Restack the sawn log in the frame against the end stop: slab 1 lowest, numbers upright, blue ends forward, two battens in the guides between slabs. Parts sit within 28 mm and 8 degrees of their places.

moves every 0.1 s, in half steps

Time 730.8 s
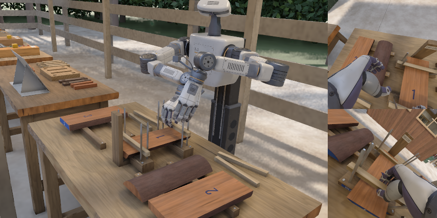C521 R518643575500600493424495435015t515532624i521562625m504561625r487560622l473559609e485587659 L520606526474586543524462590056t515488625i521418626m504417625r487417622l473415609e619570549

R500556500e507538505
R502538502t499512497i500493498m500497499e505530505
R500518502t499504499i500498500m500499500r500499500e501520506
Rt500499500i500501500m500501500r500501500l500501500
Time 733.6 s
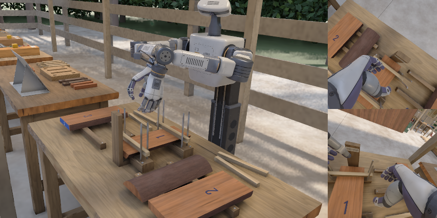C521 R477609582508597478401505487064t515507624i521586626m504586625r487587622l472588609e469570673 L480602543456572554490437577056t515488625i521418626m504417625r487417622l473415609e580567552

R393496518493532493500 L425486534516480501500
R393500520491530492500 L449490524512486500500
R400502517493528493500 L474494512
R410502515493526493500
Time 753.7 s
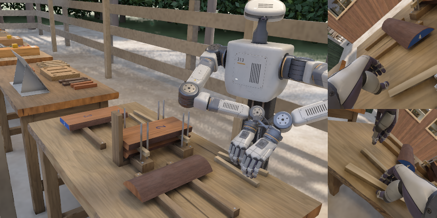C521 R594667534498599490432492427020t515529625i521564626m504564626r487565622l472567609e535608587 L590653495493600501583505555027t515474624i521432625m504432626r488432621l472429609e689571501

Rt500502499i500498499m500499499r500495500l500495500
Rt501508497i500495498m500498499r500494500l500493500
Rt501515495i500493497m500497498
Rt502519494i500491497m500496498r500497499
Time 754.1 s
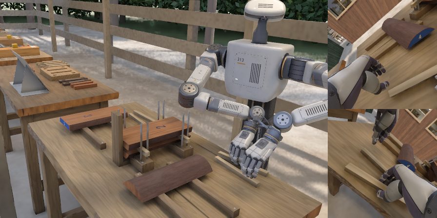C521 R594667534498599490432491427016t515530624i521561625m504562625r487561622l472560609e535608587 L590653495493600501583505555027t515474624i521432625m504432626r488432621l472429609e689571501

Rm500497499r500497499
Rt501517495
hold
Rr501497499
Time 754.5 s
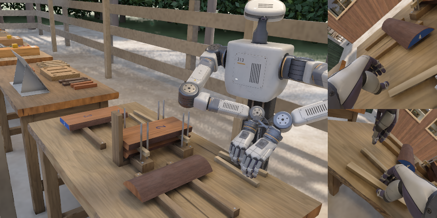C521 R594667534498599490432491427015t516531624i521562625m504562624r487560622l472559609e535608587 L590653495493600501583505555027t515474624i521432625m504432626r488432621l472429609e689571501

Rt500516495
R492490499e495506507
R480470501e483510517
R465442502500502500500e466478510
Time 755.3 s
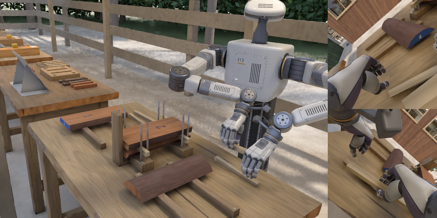C521 R580644535498599490431491429015t516531624i521562625m504562624r488560622l472559609e523589587 L590653495493600501583505555027t515474624i521432625m504432626r488432621l472429609e689571501

R440398504
R440398504
R440398504502502500500
R439400504
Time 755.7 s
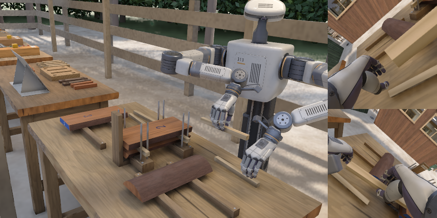C521 R568623536498599490429491430015t516531624i521562625m504562624r488560622l472559609e514571594 L590653495493600501583505555027t515474624i521432625m504432626r488432621l472429609e689571501

R437402503500504502500
R426412504
R412430505
R395456507500502500500
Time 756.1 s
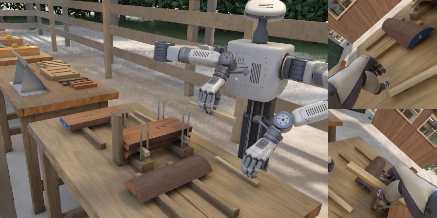C521 R552607537497599490428491431015t516531624i521562625m504562624r488560622l472559609e505561606 L590653495493600501583505555027t515474624i521432625m504432626r488432621l472429609e689571501

R387480509500504500500
R383494509 L496500511
R381500506500504502500t499516495r500496498 L493500529
R383502507e466526579 L487502553
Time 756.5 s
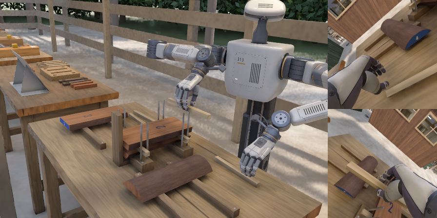C521 R528605538496599490427490433015t516531624i521562625m504562624r487560622l472559609e496561623 L589653498493600501583505555027t515474624i521432625m504432626r488432621l472429609e689572500

R383502509e473528575 L482502572
R383506509498502500500e478524569 L477510585e458518487
R383510509498504500500 L475516585e451524488
R385518509 L479522574e449524489
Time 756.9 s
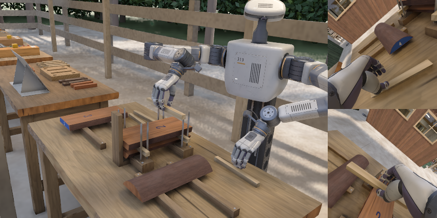C521 R505607540496599490425490434015t516531624i521562625m504561624r487560621l472559609e491566637 L584655515493600501583506555027t515474624i521432625m504432626r488432621l472429609e681576498

R385522509500502502500 L487524553
R387524507500502502500 L493518531
R391524508500504502500
R406520506 L499502504
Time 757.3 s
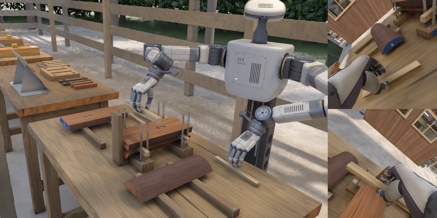C521 R482612542495599490424490435015t516531624i521562625m504561624r487560621l472559609e490569645 L583658521493600501583505555027t515474624i521432625m504432626r488432621l472429609e675579497

R428516506
R455512502
R480504501
hold
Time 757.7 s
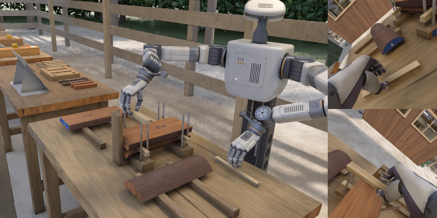C521 R474614542495599490424490436015t516531624i521562625m504561624r487560621l472559609e490571647 L583658521493600501583505555027t515474624i521432625m504432626r488432621l472429609e675579497

Rt498515495i499492498r501497499
hold
hold
hold
R502510500 L500506500
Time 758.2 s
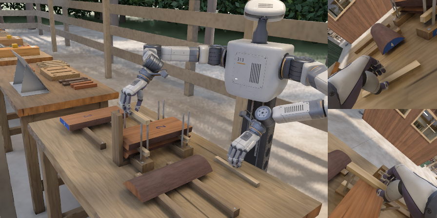C521 R474614542495599489424489436015t515531624i520562625m504561624r488560621l472559609e490571647 L583658521493600501583505555027t515474624i521432625m504432626r488432621l472429609e676579497

R502522500 L500514498
R502530500 L500520498
R500536500 L500522498
R500548500 L502522500
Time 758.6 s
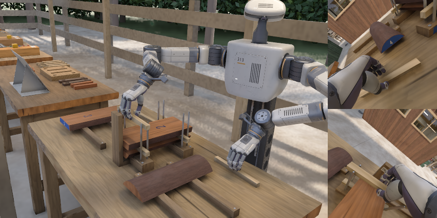C521 R474620542495599490424489436015t515531624i520562625m504561624r488560621l472559609e490573647 L583662520493600501583505555027t515474624i521432625m504432626r488432621l472429609e675581498

R500564500 L502520500
R500572500 L500520500
R500570500 L500520500
R500554500 L500516500
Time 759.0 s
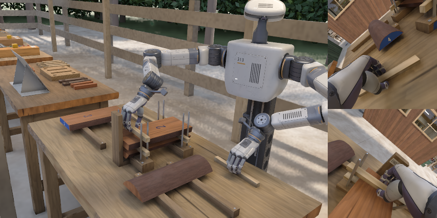C521 R474634542495599490424490436015t515531624i520562625m504561624r488560621l472559609e490579647 L583666520493600501583505555027t515474624i521432625m504432626r488432621l472429609e674584498

R500534502 L500512500
R500516500 L500508500
hold
hold
Rt498511497i500494498r500498499 Lt500495500i500505500m500506500r500504500l500505500
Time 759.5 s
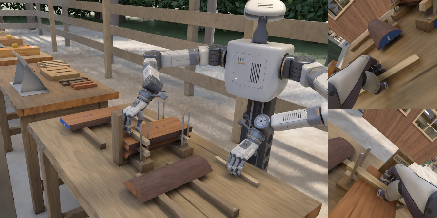C521 R474637542495599489424489436015t515531624i520562625m504562624r488560622l472559609e490581646 L583667520493600501583505555027t515474624i521432625m504432626r488432621l472429609e674585498

Rt499504499i500498499m500499499r500499500
Rt500499500i500501500m500501500r500501500l500501500 Li500505500m500506500r500504500l500505500
Rt500497500i500503500m500503500r500503500l500504500 Lt500495500i500505500m500504500r500505500l500505500
Rt500496500i500504500m500505500r500505500l500505500 Lt500497499i500502499m500501499r500507500l500507500
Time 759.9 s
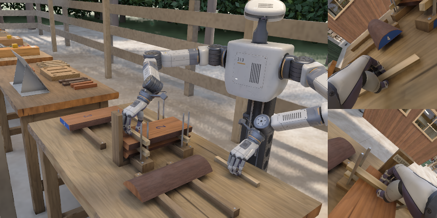C521 R474637542495599489424489436019t515529624i520564625m504563624r488562622l472560609e490581646 L583667520493600501583505555018t515471625i521437626m504438626r488437621l472435609e674585498

R500502500m500504500 Lt501490497i500504498m500502498
Rt500497500m500502500r500502500 L500502500t502484495i499506498m500504498r500502499
Ri500501500 Lt502482494i499507498r500502499
Lt501483495i499508498r500502499
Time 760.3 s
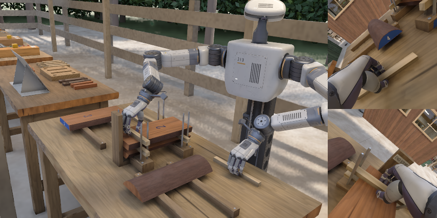C521 R474637542495599489424489436024t515527624i520567625m504567624r488565622l472564609e490581646 L583667520493600501583505555015t516468624i521438625m504438625r487439622l472441609e674585498

Rt500498500 Li500509497m501505498l500501500
Rt500497500
Lt500484495
hold
hold
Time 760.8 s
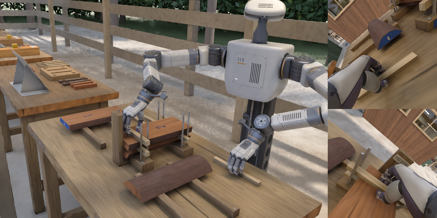C521 R474637542495599490424489436026t515526623i520567625m504567624r488565622l472564609e490581646 L583667520493600501583505555015t516468624i521438625m504439625r487440622l472441609e674585498

R500476502500500498500t500498501 L493480505
R499450506499504496500 L486456512
R496426522496514489500t500500501i500501500r500503500l500506500 L474426520
R495422542495524481500t500501500m500501501 L469410527e469450491
